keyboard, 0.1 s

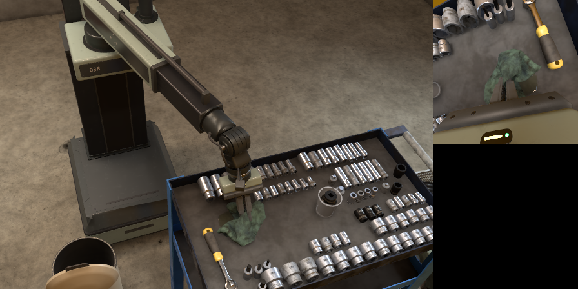R 147 1151 743, 20 94 -29, -96 11 -27, 6. Camera 2063, 4 75 66, 100 -5 0

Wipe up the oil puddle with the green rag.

> a11 r1 s10 x1
